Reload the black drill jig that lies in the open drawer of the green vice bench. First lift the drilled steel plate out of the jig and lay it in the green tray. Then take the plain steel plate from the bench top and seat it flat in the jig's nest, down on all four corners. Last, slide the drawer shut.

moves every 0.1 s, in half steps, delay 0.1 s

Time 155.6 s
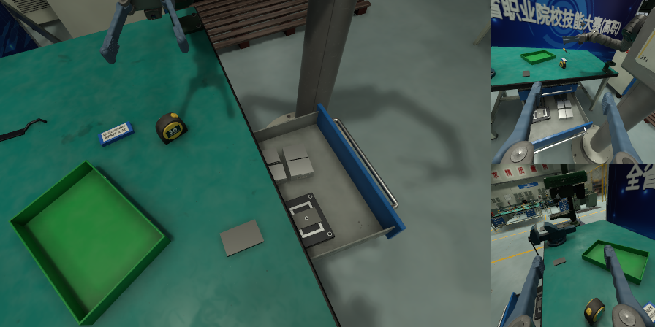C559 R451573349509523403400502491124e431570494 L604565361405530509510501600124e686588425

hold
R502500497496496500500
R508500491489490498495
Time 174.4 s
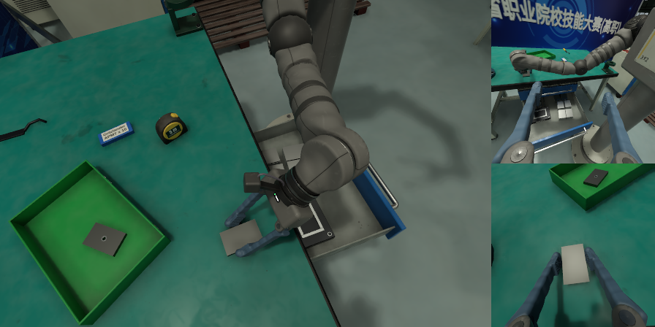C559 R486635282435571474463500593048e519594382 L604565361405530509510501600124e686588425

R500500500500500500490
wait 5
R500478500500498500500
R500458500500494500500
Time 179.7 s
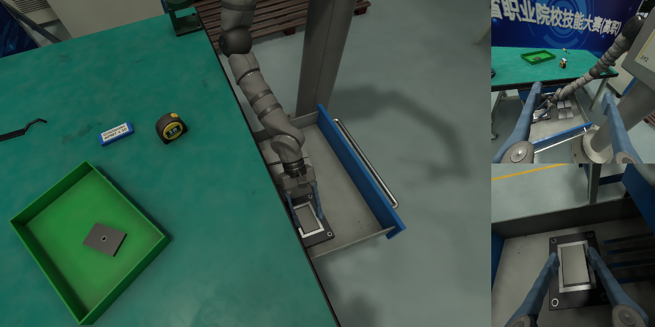C559 R534703312523571434405500467059e485620422 L604565361405530509510501600124e686588425

R500502500
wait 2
R502478501
R503450502500500500490
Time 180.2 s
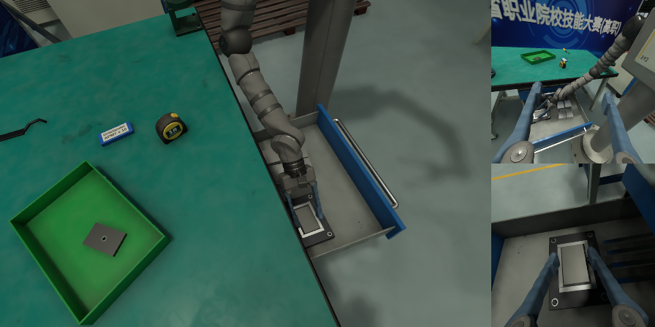C559 R534703312523571434405500467059e485620422 L604565361405530509510501600124e686588425

R515418507500502500500e482504529
R527400517500504500476e493510538
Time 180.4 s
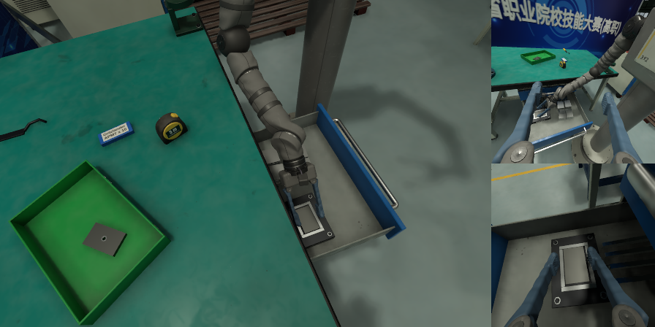C559 R534698313523571434405500467059e483620423 L604565361405530509510501600124e686588425

R551398532e514516546
R568404542498506499474
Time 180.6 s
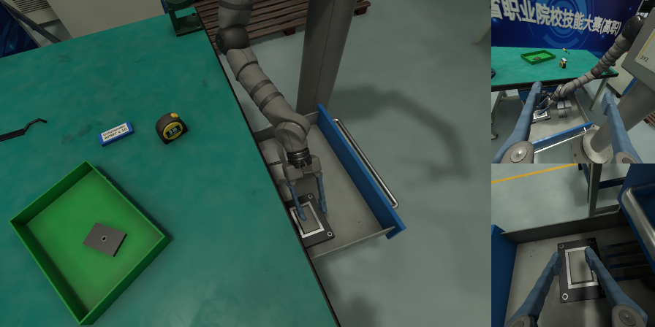C559 R537689314522572434405500469037e482620426 L604565361405530509510501600124e686588425

R583422552
R592436557497506501487
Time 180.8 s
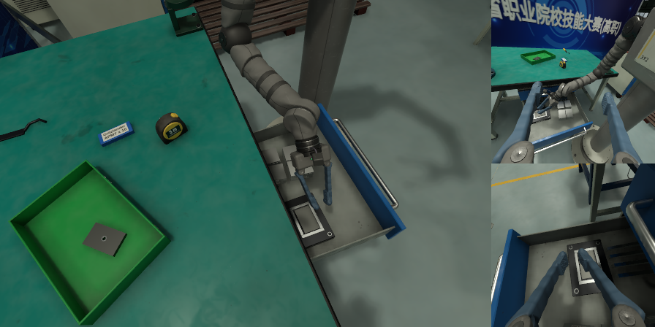C559 R543681318521571433405500470022e484622430 L604565361405530509510501600124e686588425

R599454564499506502500
R599466564500506500500
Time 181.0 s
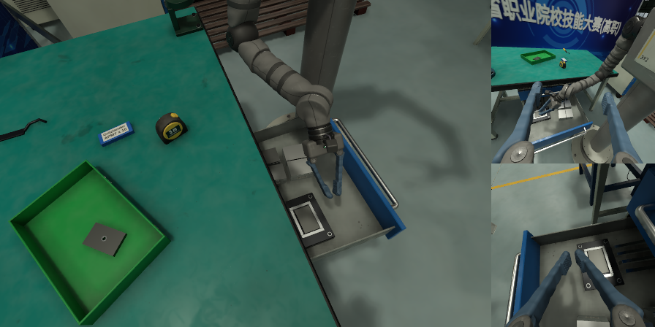C559 R552676323520571433404500471009e489624435 L604565361405530509510500600124e686588425

R571480544e539506520
R537490523e487496483
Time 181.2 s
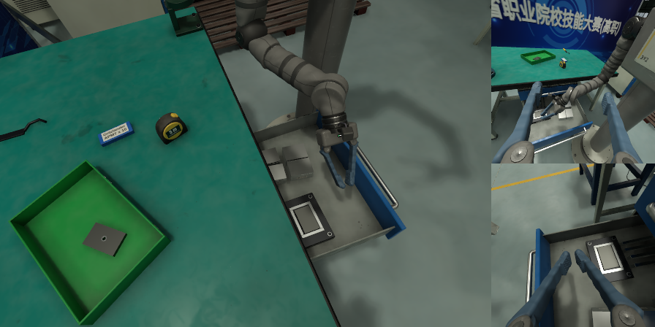C559 R560673329519571432404500473009e496625439 L604565361405530509510501600124e686588425

Re448488451
R502500501500500500500e434482435
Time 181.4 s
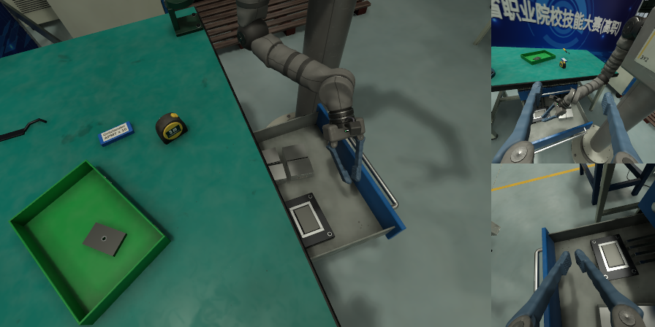C559 R563672330519571432404500474009e497625439 L604565361405530509510501600124e686588425

R500500500500500500491e436478432
R523500517e474488458
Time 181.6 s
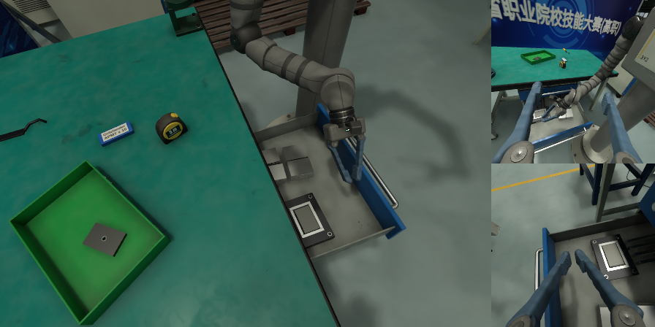C559 R563672331519571432404500474009e492624434 L604565361405530509510501600124e686588425

R559498541500502500500e525502494
R592502564500504500500
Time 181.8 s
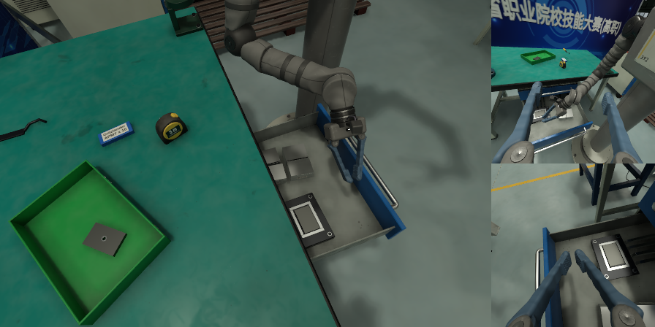C559 R565672332518571432404500474009e488622429 L604565361405530509510500600124e686588425

R605506573500506500500
R605516573498506499500
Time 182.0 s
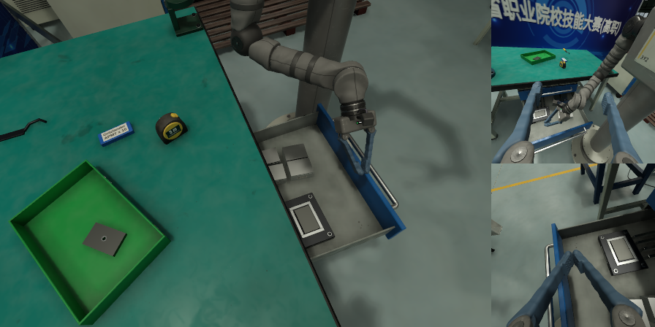C559 R573672338517571432403500475000e492623430 L604565361405530509510501600124e686588425

R604526574498506499500
R598538573498506499500
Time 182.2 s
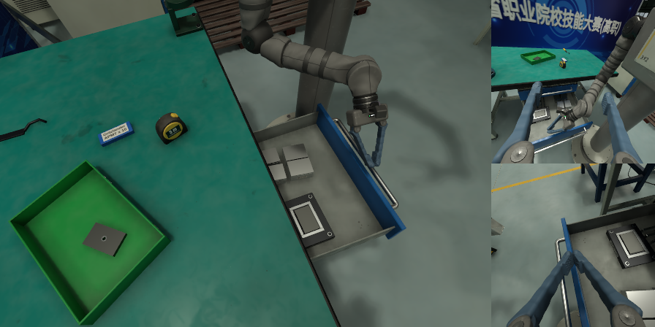C559 R583674344516570431403500477000e500625434 L604565361405530509510501600124e686588425

R593550574500506500500
R582566570500508500500
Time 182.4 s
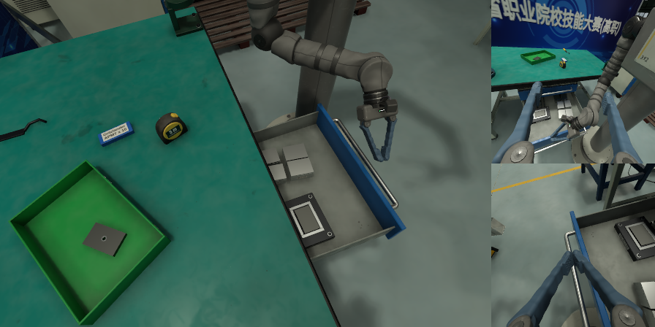C559 R591677350515570430402500479000e508625437 L604565361405530509510501600124e686588425

R570580565500508500500
R544592551498506499500e548492495
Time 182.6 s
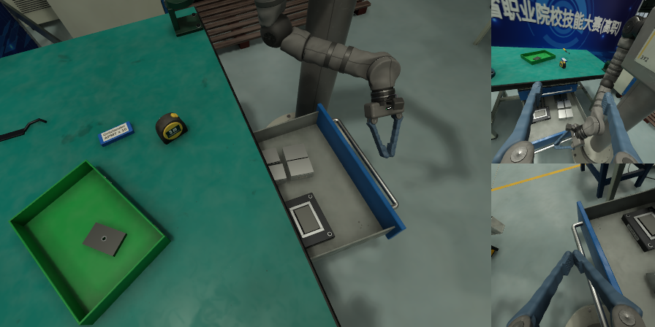C559 R598683356513570430402500482000e516625440 L604565361405530509510501600124e686587425

R514596535498504499500e526494481
R487582513500504500500e505496477
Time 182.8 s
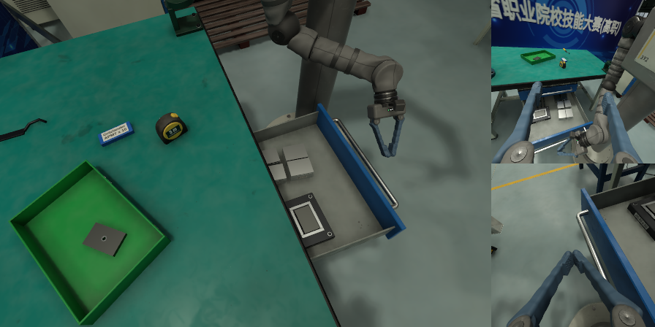C559 R603691360512570429401500483000e521624441 L604565361405530509510501600124e686587425

R474562500
R478536498
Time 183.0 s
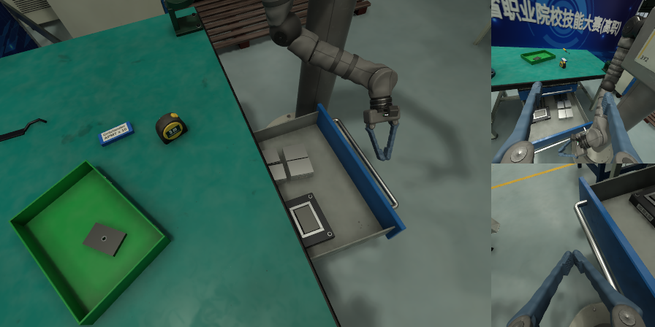C559 R601699361511569429401499485000e522624439 L604565361405530509510501600124e686587425

R486518496
hold
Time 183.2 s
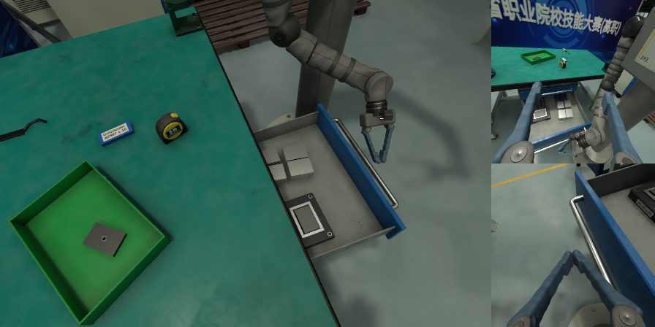C559 R599702361510570429401500485000e522624438 L604565361405530509510501600124e686588425

hold
hold
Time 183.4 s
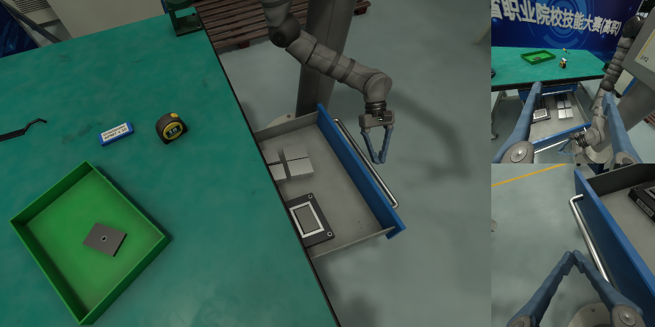C559 R599702361511570429401500485000e521624437 L604565361405530509510501600124e686588425

R489500495
R478500493
R469500490500502500500
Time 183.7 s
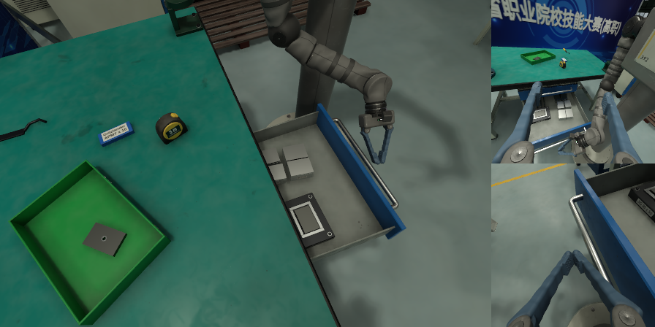C559 R598702361511570429401500485000e521624437 L604565361405530509510501600124e686588425

R469500490498504499500
R464500487498506499500
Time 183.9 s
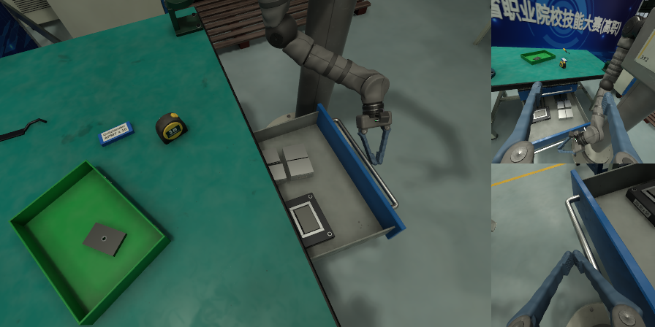C559 R596702360510570429401500485000e519624438 L604565361405530509510501600124e686588425

R454500483499508502500
R433502475498514503500
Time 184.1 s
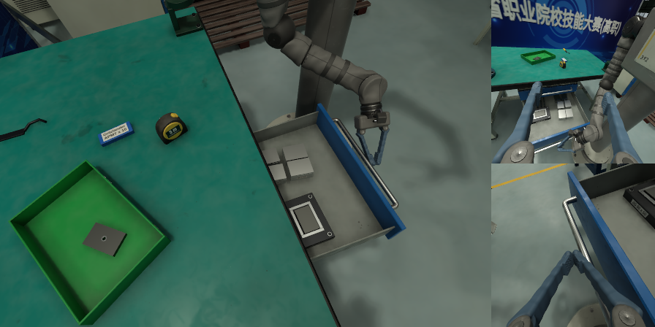C559 R595702359510570429401501487000e517624438 L604565361405530509510501600124e686588425

R417502470498518503500
R403502466496524502500
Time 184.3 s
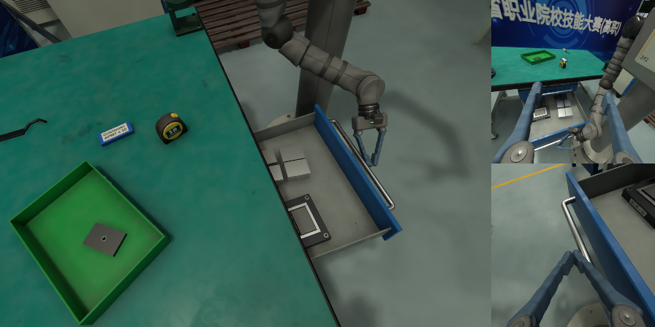C559 R591702358508570429401501489000e515625438 L604565361405530509510501600124e686588425

R394502462497530501500
R380502458496538502500
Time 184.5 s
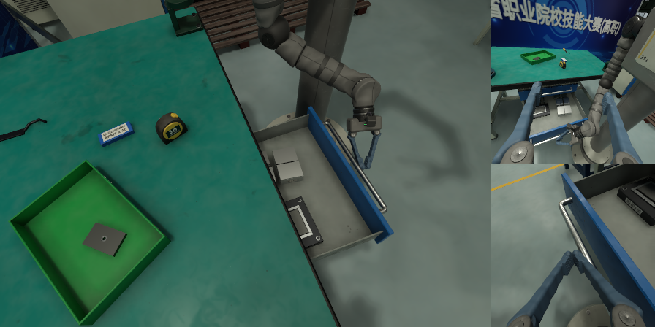C559 R584702356504569428400501495000e513625439 L604565361405530509510501600124e686588425

R369502456496544502500
R362502457495548504500
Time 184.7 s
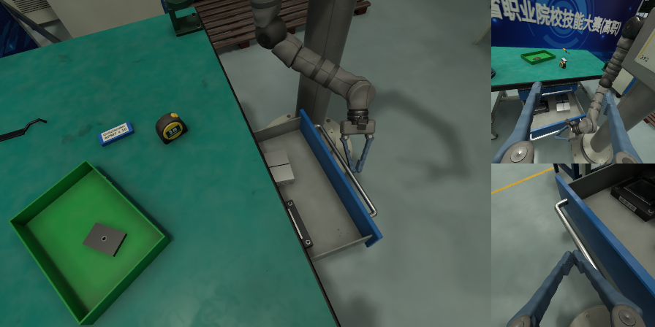C559 R575702352497569427400501505000e511625439 L604565361405530509510501600124e686588425

R361502458495550504500
R363502459495550504500
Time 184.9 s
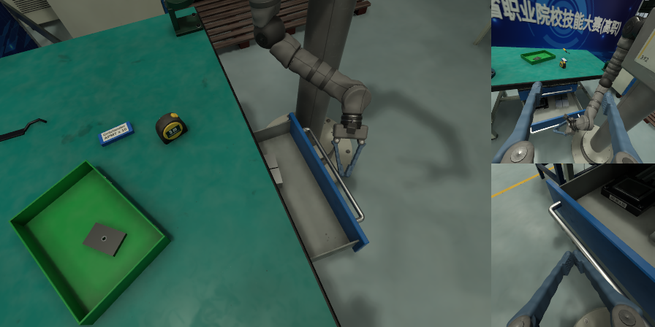C559 R565701348487568428402501518000e510625440 L604565361405530509510501600124e686588425

R363502459496550502500
R360502460496548502500
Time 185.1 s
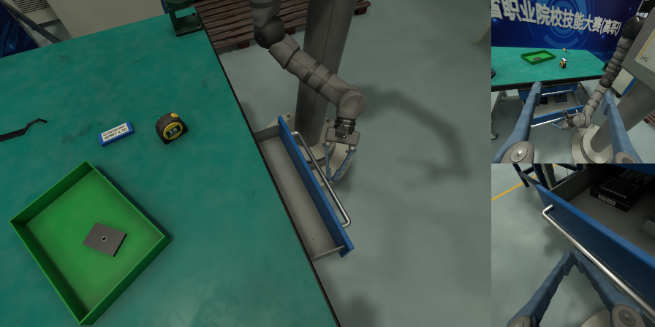C559 R554701345476567429405500532000e510625440 L604565361405530509510501600124e686588425

R358502459496546502500
R363504462497540505500
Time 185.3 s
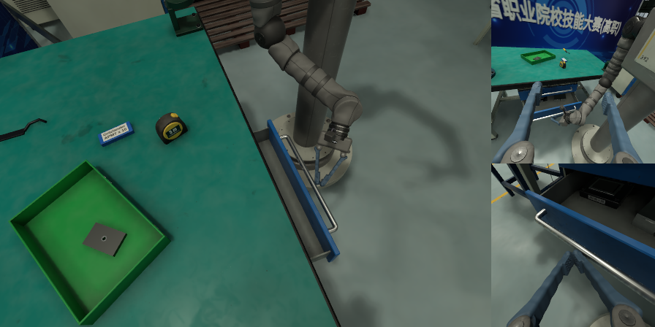C559 R544701341467566433411501545000e510625439 L604565361405530509510501600124e686588425

R376504465498532503500
R395504472498524503500
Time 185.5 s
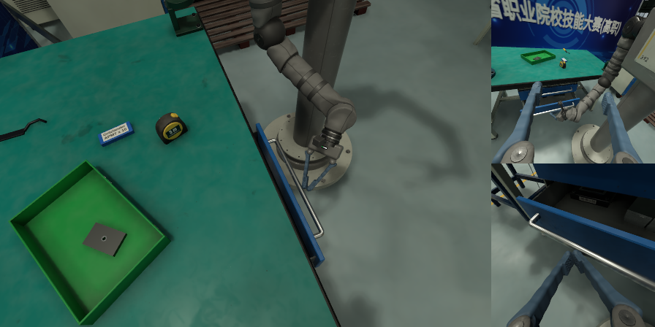C559 R532701338458565437417501556000e510625437 L604565361405530509510501600124e686588425

R413502474499516502500
R432502481
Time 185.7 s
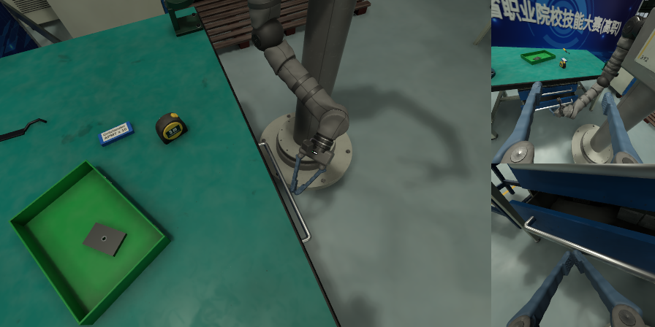C559 R523701335453564440422500562000e508625435 L604565361405530509510501600124e686588425

R446502485
R460502489
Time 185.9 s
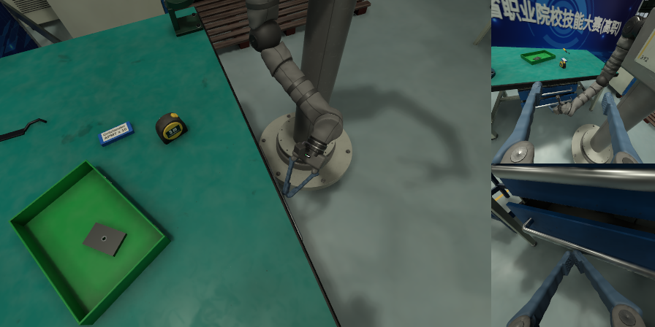C559 R518701333451564441424500564000e506625434 L604565361405530509510501600124e686588425

R468502492
R471502494
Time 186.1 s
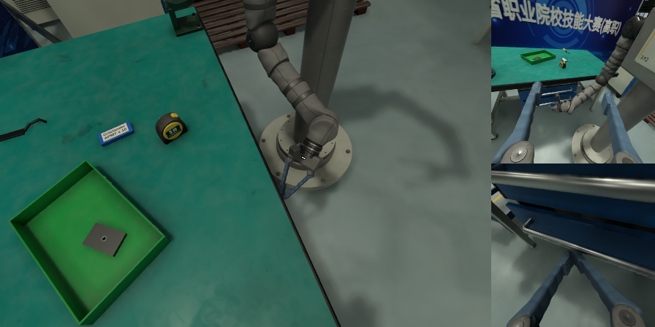C559 R514701332451564441424500565000e504625434 L604565361405530509510501600124e686588425

R474502493
R474502493
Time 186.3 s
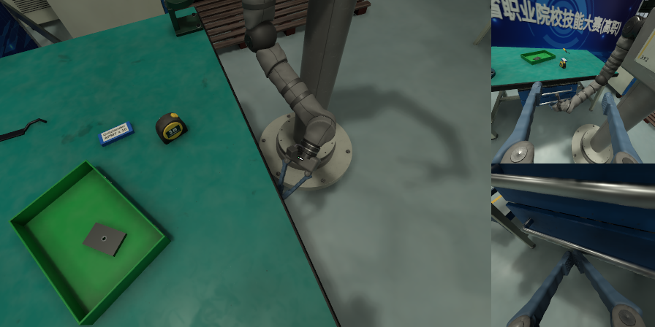C559 R513701332451564441424501565000e503625433 L604565361405530509510501600124e686588425

R475502494
hold
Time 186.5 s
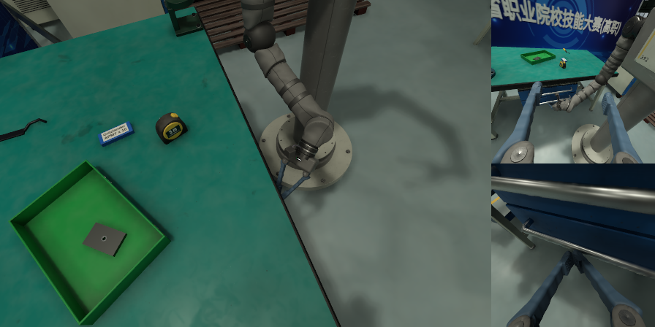C559 R511701331451564441424500565000e502625433 L604565361405530509510501600124e686588425

R483502497
hold
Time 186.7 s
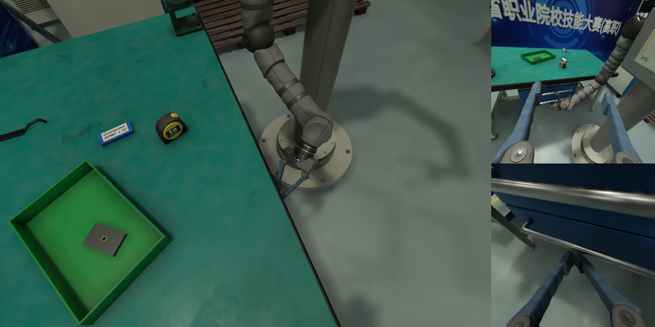C559 R511701331451564441424501565000e502625433 L604565361405530509510501600124e686588425

hold
R506500506501502503510
R529494514501502503540
R564480526500502500540
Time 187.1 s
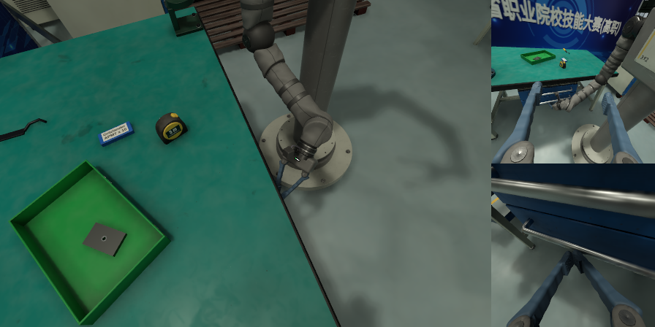C559 R511701331451564441424500565000e502625433 L604565361405530509510501600124e686588425

R592464534500500500540
R594452535500500500540
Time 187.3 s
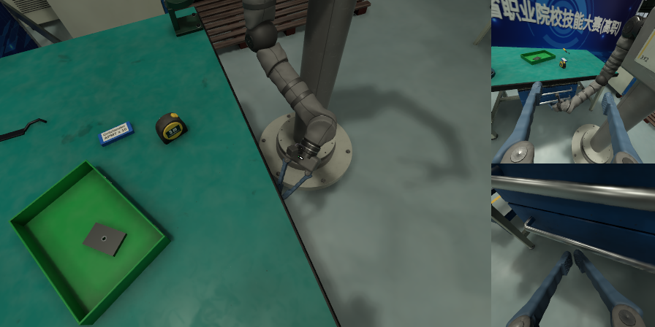C559 R515700333450564442424500565015e505625434 L604565361405530509510501600124e686588425

R581448529500500500540 L500500500
R560454521500500500540
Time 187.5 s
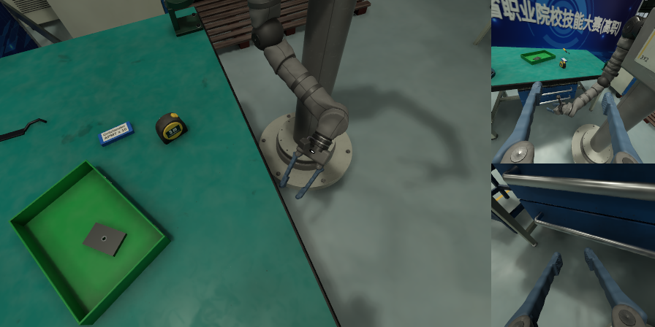C559 R523696336450564442424500565055e510625437 L604565361405530509510501600124e686588425

R541464514500500500540
R524478508500500500529
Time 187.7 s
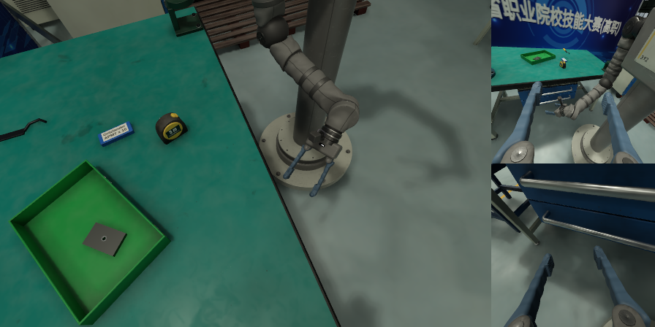C559 R529692338450564442424500565095e513625439 L604565361405530509510501600124e686588425

Re501500498
hold
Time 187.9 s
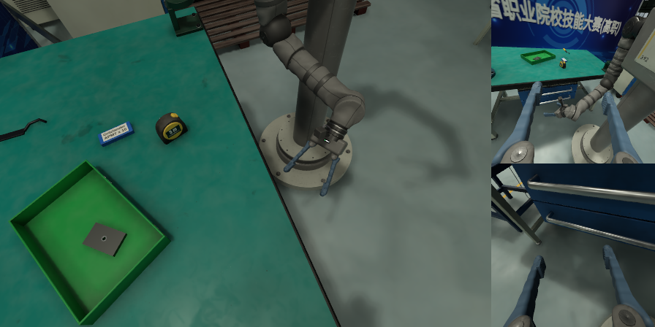C559 R532689339450564442424500565124e515625440 L604565361405530509510501600124e686588425

hold
hold
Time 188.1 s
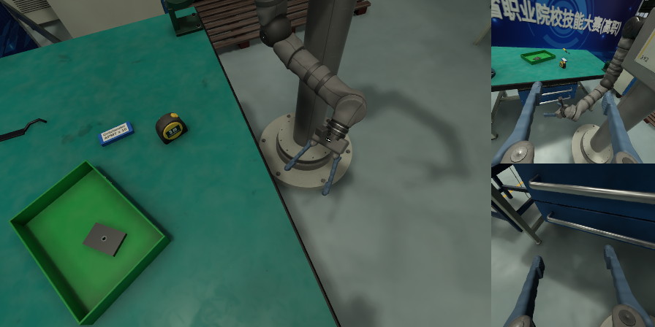C559 R533689339450564442424500565124e515625440 L604565361405530509510501600124e686588425

hold
hold
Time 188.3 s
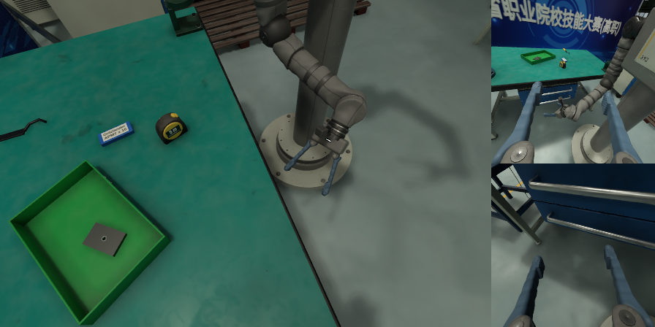C559 R532689339450564442424500565124e515625440 L604565361405530509510501600124e686588425

hold
hold
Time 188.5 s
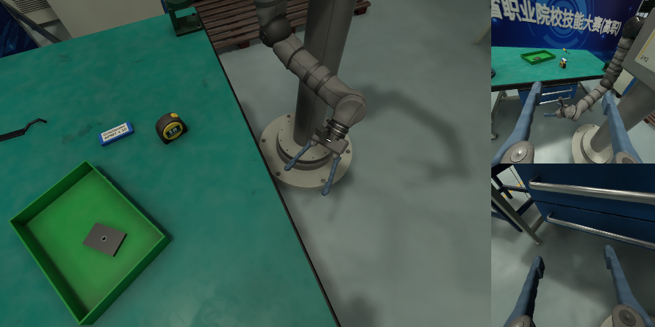C559 R532689339450564442424500565124e515625440 L604565361405530509510501600124e686588425

hold
hold
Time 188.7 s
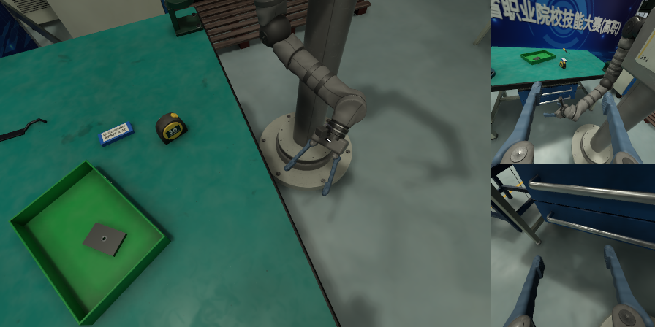C559 R532689339450564442424500565124e515625440 L604565361405530509510501600124e686588425

hold
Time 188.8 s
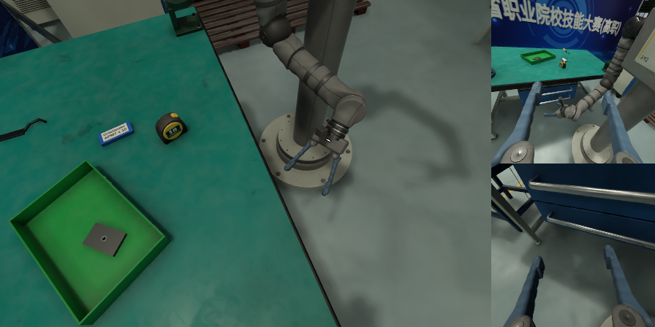C559 R532689339450564442424500565124e515625440 L604565361405530509510501600124e686588425

hold
hold
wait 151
done
